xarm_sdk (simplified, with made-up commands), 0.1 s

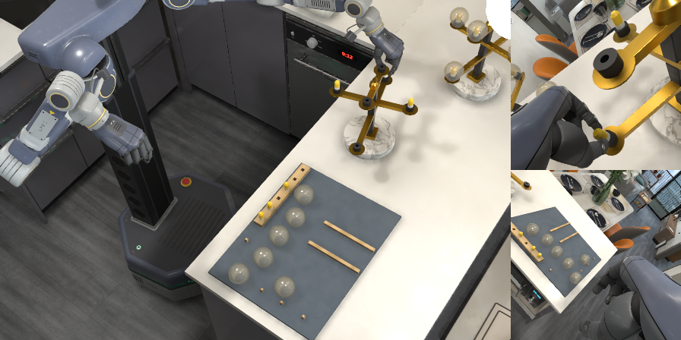R 343 -372 411, 0 0 -100, 99 15 0, 24, tips 15 20 125, 15 74 126, 6 44 75, -10 40 66, -21 40 59. L 700 371 170, 1 -1 -100, -100 6 -1, 3, tips 15 -34 124, 16 -59 125, 7 -45 63, -10 -43 56, -22 -42 51. Base. Camera 1131 -1017 1614, -34 49 -80, 87 48 -8
right.set_servo_cartesian([342.5, -371.7, 411.1, -179.8, 0.1, 98.5])
right.set_gripper_position(211)
right.move_thumb(15.1, 19.9, 124.6)
right.move_index(15.3, 74.0, 125.6)
right.move_middle(6.4, 43.6, 74.5)
right.move_ring(-9.8, 40.3, 65.9)
right.move_little(-21.0, 39.5, 59.1)
left.set_servo_cartesian([699.8, 370.5, 170.4, -179.5, -0.5, -93.5])
left.set_gripper_position(29)
left.move_thumb(15.4, -34.1, 124.3)
left.move_index(15.7, -59.4, 125.4)
left.move_middle(6.8, -45.3, 63.2)
left.move_ring(-10.0, -42.9, 56.1)
left.move_little(-22.0, -41.6, 51.1)
base.move(0.0, 0.0, 0.0)

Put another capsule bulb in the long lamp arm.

right.set_servo_cartesian([342.7, -371.9, 411.1, -179.8, 0.1, 98.5])
right.move_thumb(15.8, 20.5, 124.4)
right.move_index(14.4, 74.0, 125.5)
right.move_middle(6.3, 43.5, 74.6)
right.move_ring(-9.9, 39.7, 65.8)
right.move_little(-20.7, 39.5, 59.2)
left.set_servo_cartesian([700.2, 370.4, 169.7, -179.2, -1.1, -93.5])
left.set_gripper_position(0)
left.move_thumb(17.8, -48.3, 120.0)
left.move_index(17.8, -46.5, 120.9)
left.move_middle(6.8, -45.3, 63.1)
left.move_ring(-10.2, -42.3, 55.9)
left.move_little(-21.7, -41.6, 51.0)
base.move(0.1, 0.0, 0.0)
